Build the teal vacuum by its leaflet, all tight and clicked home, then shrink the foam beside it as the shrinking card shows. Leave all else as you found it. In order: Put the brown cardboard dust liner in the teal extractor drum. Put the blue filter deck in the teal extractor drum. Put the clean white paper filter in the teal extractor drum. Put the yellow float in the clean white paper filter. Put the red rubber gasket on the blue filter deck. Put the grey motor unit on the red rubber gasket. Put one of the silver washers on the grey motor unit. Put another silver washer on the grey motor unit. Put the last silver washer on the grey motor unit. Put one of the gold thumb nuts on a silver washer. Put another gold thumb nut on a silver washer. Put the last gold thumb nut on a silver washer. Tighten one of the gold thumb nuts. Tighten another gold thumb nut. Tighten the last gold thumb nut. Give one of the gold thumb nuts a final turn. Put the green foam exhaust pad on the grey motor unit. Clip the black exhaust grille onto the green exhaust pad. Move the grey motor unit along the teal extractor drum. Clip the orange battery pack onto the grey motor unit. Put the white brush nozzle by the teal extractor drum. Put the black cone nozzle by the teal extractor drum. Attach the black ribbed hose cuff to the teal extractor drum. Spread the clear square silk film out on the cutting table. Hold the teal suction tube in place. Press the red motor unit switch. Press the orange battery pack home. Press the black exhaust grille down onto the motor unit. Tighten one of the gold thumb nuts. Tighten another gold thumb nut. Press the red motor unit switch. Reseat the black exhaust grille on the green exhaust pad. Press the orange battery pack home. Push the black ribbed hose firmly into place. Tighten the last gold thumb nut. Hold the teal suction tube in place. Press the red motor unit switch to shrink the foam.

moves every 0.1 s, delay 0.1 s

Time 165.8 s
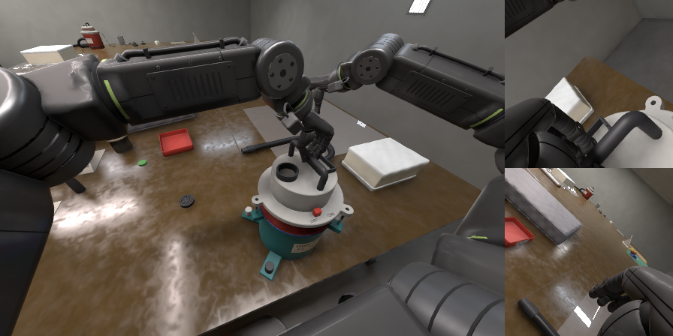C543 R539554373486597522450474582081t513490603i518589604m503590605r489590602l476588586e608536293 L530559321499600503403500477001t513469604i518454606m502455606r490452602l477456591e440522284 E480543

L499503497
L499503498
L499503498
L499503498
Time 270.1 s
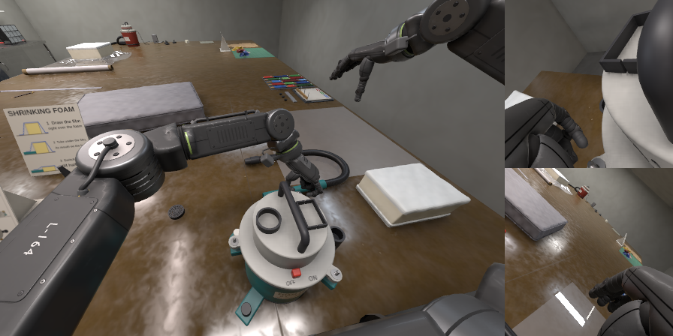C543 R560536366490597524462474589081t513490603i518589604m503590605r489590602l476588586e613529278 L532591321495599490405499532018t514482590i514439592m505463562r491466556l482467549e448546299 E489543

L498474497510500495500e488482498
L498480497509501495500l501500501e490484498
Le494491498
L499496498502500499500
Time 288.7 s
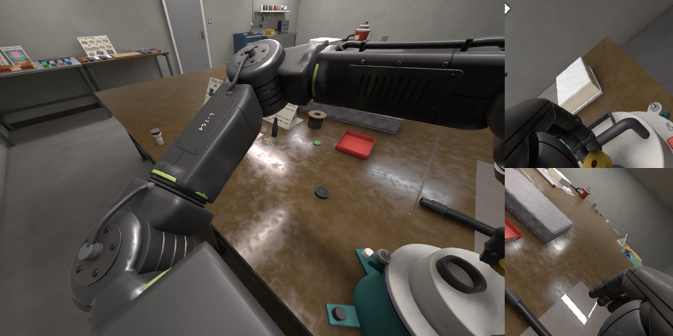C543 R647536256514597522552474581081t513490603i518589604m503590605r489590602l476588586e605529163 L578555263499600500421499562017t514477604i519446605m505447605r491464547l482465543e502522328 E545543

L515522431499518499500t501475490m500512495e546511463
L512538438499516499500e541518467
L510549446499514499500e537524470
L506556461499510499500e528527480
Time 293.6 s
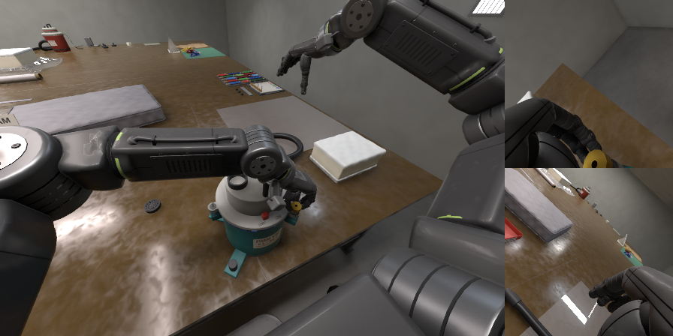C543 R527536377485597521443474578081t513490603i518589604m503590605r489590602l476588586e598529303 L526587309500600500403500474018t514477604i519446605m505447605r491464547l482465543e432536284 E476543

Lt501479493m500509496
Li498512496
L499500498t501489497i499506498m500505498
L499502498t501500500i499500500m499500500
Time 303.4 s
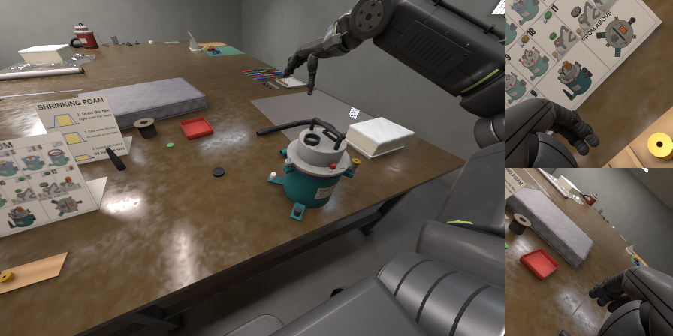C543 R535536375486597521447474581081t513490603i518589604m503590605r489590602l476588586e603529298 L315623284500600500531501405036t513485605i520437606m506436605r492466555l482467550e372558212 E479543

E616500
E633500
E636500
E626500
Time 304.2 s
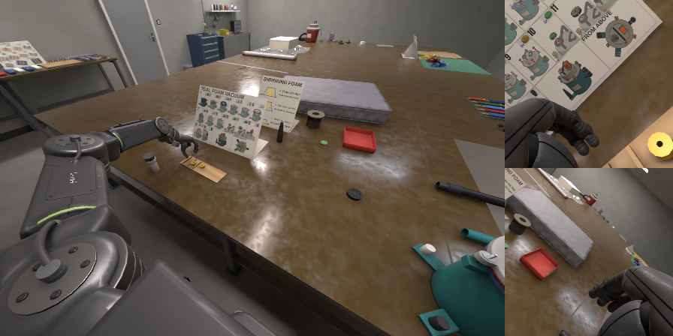C543 R637536289509597524532474591081t513490603i518589604m503590605r489590602l476588586e618529189 L431623409500600501443501418036t513485605i520437606m506436605r492466555l482467550e409558320 E531543

hold
hold
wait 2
L500501498
L500511494
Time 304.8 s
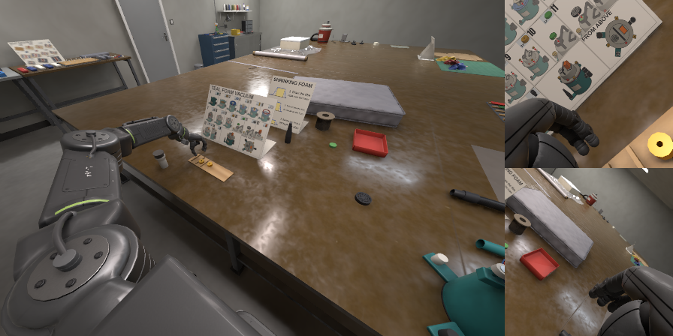C543 R639536285509597524535474590081t513490603i518589604m503590605r489590602l476588586e616529185 L436623411500600501441501419036t513485605i520437606m506436605r492466555l482467550e412558323 E533543

L500522490
L499525491
L499523494
L500519497
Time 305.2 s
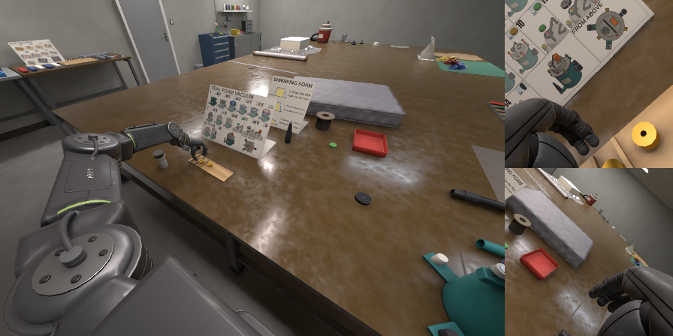C543 R639536285509597524535474590081t513490603i518589604m503590605r489590602l476588586e616529185 L436630409500600501441501419036t513485605i520437606m506436605r492466555l482467550e411560322 E533543

L500517498
L500511498
hold
hold
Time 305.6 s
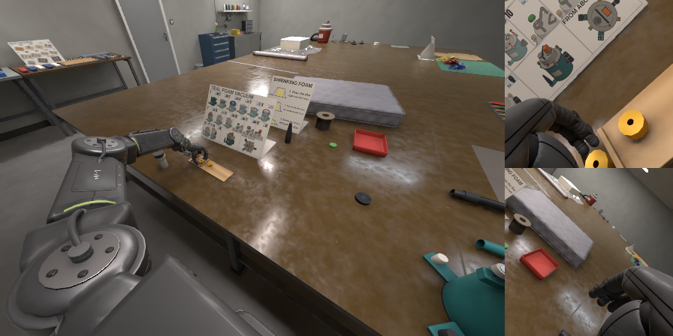C543 R639536285509597524535474590081t513490603i518589604m503590605r489590602l476588586e616529185 L436635408500600501441501419036t513485605i520437606m506436605r492466555l482467550e412563323 E533543

hold
L500499499
hold
Lt500494500i500506500m500505500
hold
Li500506500m500505500
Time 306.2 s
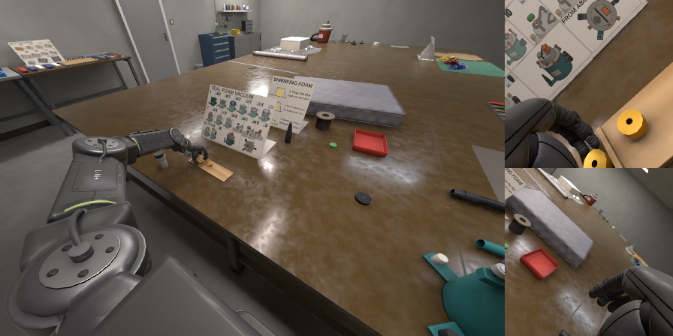C543 R639536285509597524535474590081t513490603i518589604m503590605r489590602l476588586e616529185 L436636408500600501441501419031t513483605i520440606m506438605r492466555l482467550e413563323 E533543

Lt500495500i500506500m500505500
Lt500495500i500506500m500505500
Lt500495500i500506500m500506500
Lt500500499i500501500m500506500
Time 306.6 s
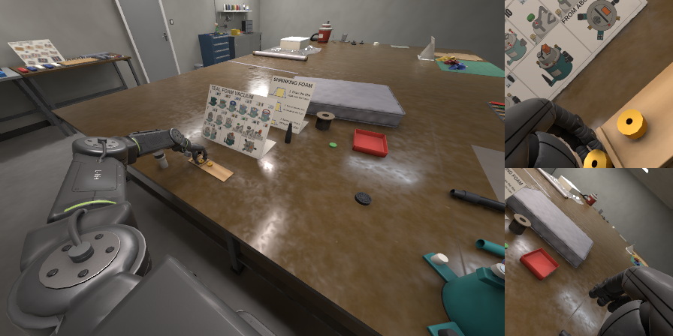C543 R639536285509597524535474590081t513490603i518589604m503590605r489590602l476588586e616529185 L436636408500600501441501419021t513478605i520445606m506444606r492466555l482467550e413563323 E533543

Lt500494498i499505498m500503498
Lt502482495i498509497m499506497r500500498l501500498
Lt503473491i498513496m499509495
Lt502479493i498510497m499507497r500500497
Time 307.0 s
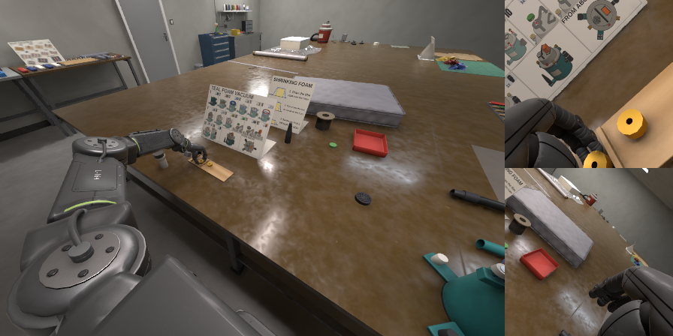C543 R639536285509597524535474590081t513490603i518589604m503590605r489590602l476588586e616529185 L436636408500600501441501419019t512478604i520447605m505446605r492466554l482467549e413563323 E533543

Lt502480493i498511496m500508496l501500498
Lm500509496r500500498
Lt502480493i498512496r500500498l500500498
L500495499t502479493r500500498l500500498
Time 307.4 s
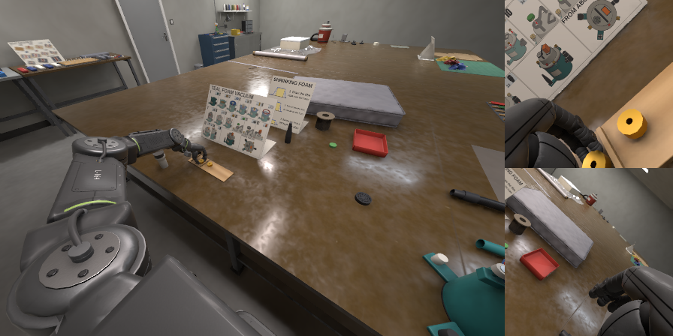C543 R639536285509597524535474590081t513490603i518589604m503590605r489590602l476588586e616529185 L436636408500600501441501419018t512477604i520447605m505446605r492466552l483467547e413563323 E533543

L500489499t502478492m500510496r500500498
L500481499i498512496r500500498l500500498
L501474499t503477492r500499498
L500475499500499500500i498513496l500499498
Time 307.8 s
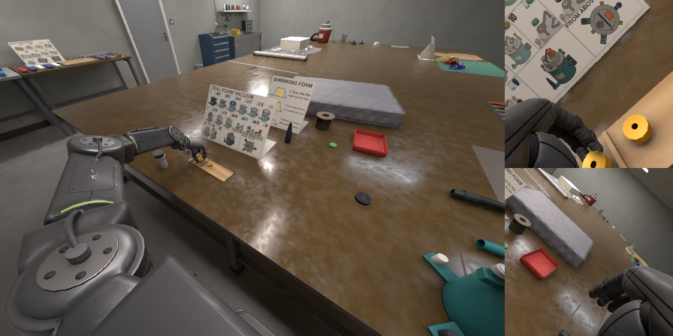C543 R639536285509597524535474590081t513490603i518589604m503590605r489590602l476588586e616529185 L436632408500600501441501419018t512476604i520447606m506446605r492467549l482467545e412561322 E533543

L500483498t503476491m499511495r500499499
Li498513495r500499499
Lt503475491l500499499
Lt504475490m499512495
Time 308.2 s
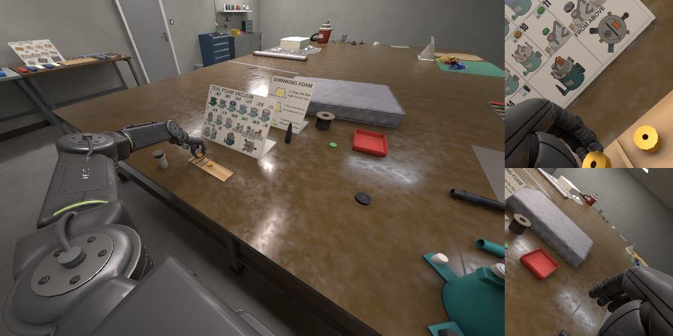C543 R639536285509597524535474590081t513490603i518589604m503590605r489590602l476588586e616529185 L436627408500600500441500419017t512477604i520447605m505446605r492465548l482466543e410559321 E533543

Lt504474490i498513495r500499499
Ll500499500
Li498514495
hold
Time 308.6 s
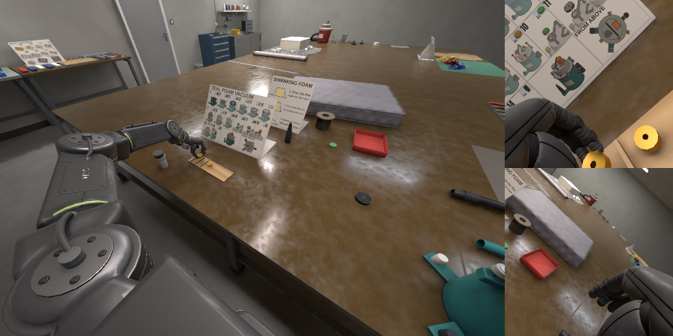C543 R639536285509597524535474590081t513490603i518589604m503590605r489590602l476588586e616529185 L436627408500600500441500419017t512476604i521447605m505446605r492464547l482465543e410559321 E533543

L500498498
hold
hold
hold
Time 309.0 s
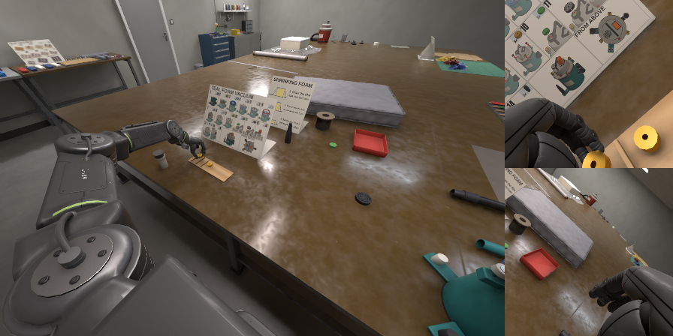C543 R639536285509597524535474590081t513490603i518589604m503590605r489590602l476588586e616529185 L436626408500600500441500419017t512476604i521448605m505446605r492464547l482465543e409559321 E533543

L522492489500502500500
L544485478500504500500
L561479470500505500500
L566478467500505500500e495489497
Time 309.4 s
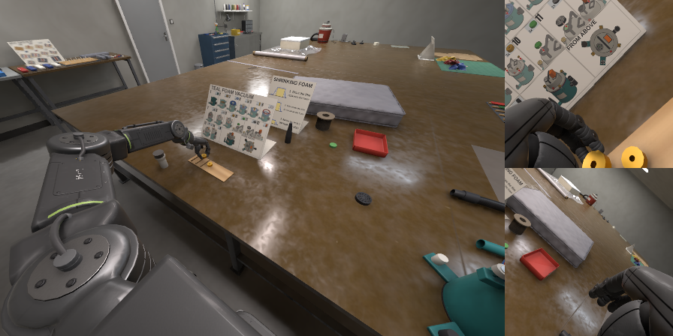C543 R639536285509597524535474590081t513490603i518589604m503590605r489590602l476588586e617529185 L445624404500600500439500421017t512476604i521448605m505446605r492464547l482465543e408558319 E533543

L567477466500505500500e500491501
L567478466500505499500e504492505
L567478466499505499500e508494508
L567478466499505499500e513494510
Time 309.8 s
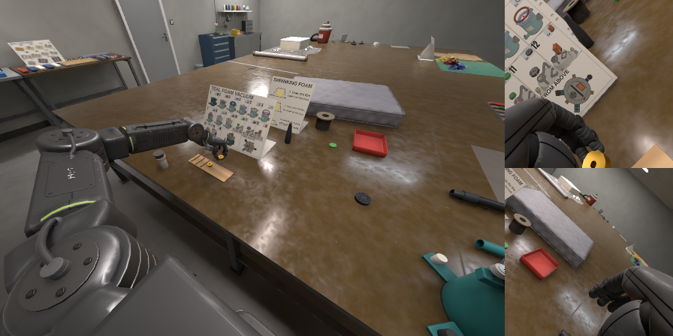C543 R639536285509597524535474590081t513490603i518589604m503590605r489590602l476588586e616529185 L467617393500600501435500424017t512476604i521448605m505446605r492464547l482465543e407555319 E533543

L565478464499506500500e516492512
L564478462500506500500e518492514
L563478460500505500500e521490515
L562478459500505499500e526489517
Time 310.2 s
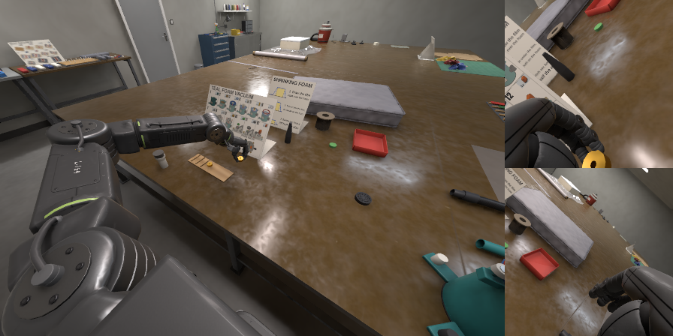C543 R639536285509597524535474590081t513490603i518589604m503590605r489590602l476588586e616529185 L490609381499600500430500428017t512476604i521448605m505446605r492464547l482465543e411552323 E533543

L562478459500505499500
L561478459500505499500
L561478459499505500500
L560478458499505500500
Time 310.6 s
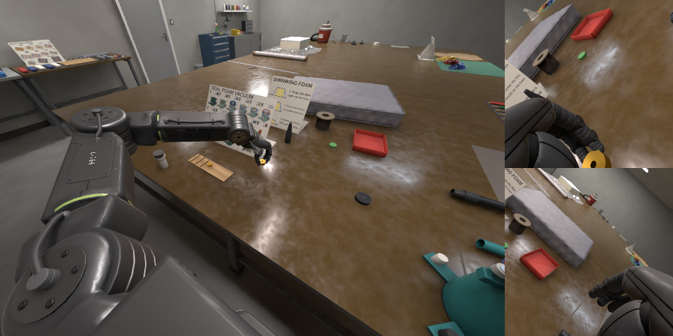C543 R639536285509597524535474590081t513490603i518589604m503590605r489590602l476588586e616529185 L511602367500600500426500432017t512476604i521448605m505446605r492464547l482465543e421548329 E533543

L560478456500506500500e548486517
L558479454500506499500t505473490i496514495e550484514
L557478453500505499500e552482511
L555479453500505500500e554483508
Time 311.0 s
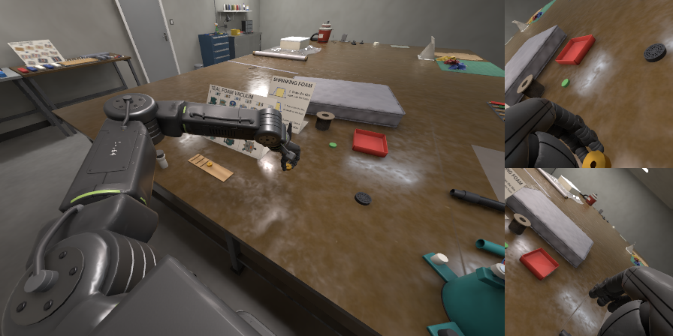C543 R639536285509597524535474590081t513490603i518589604m503590605r489590602l476588586e616529185 L532595352500600500422500437017t513476604i520447605m505446605r492464547l482465543e436544334 E533543

L555478452500505500500e556484505
L555478452500505499500t501475489e559485501
L555478451499505499500e559485497
L555478451500505499500e561484492
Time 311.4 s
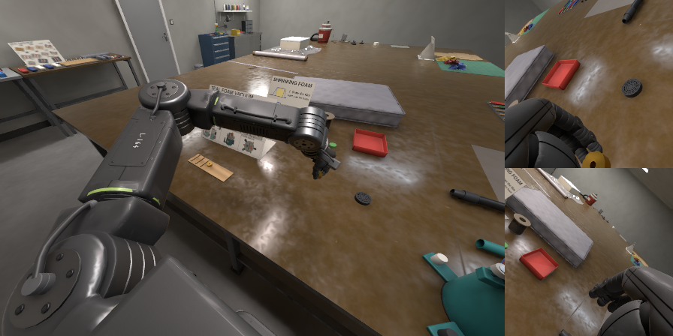C543 R639536285509597524535474590081t513490603i518589604m503590605r489590602l476588586e616529185 L551588336499600500419500442016t515476604i519447606m505446605r492464547l482465543e455538336 E533543

L553479449500505499500t500475490e561484487
L551479448500505499500e559485483
L550479447500506499500e558487479
L549478446500505500500t499475490e557488475
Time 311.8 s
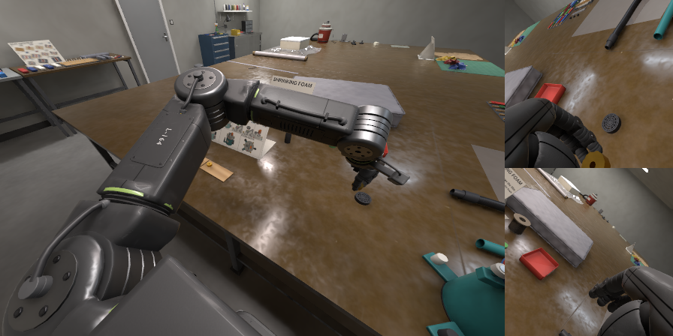C543 R639536285509597524535474590081t513490603i518589604m503590605r489590602l476588586e616529185 L572579317499600500415500447016t515476604i519447606m505446605r492464547l482465543e480531331 E533543

L549479446500505499500e556491471
L548479445500505499500e555491466
L548479446500505499500e552492462
L545479449500505499500e549494460
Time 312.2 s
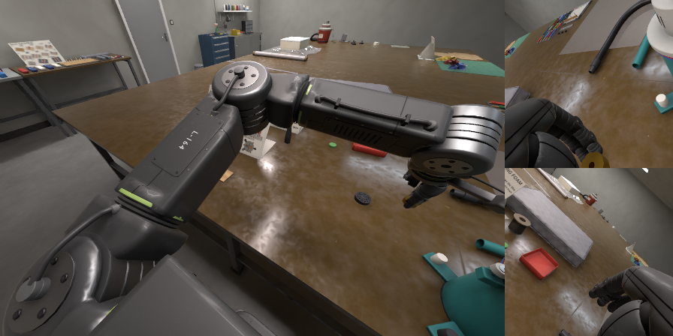C543 R639536285509597524535474590081t513490603i518589604m503590605r489590602l476588586e616529185 L587573301499600500412499452016t512476604i519448606m505446605r492464547l482465543e495528323 E533543

L531486464e534497470
L516492481
hold
hold
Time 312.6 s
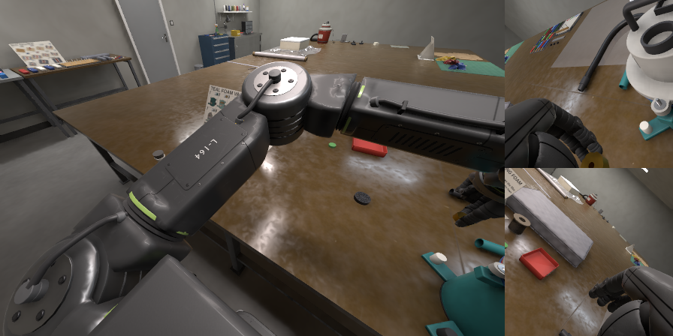C543 R639536285509597524535474590081t513490603i518589604m503590605r489590602l476588586e615529186 L598569289499600500411499455016t512476604i519448605m505445605r492464547l482465543e507526313 E533543

hold
hold
hold
L498499499
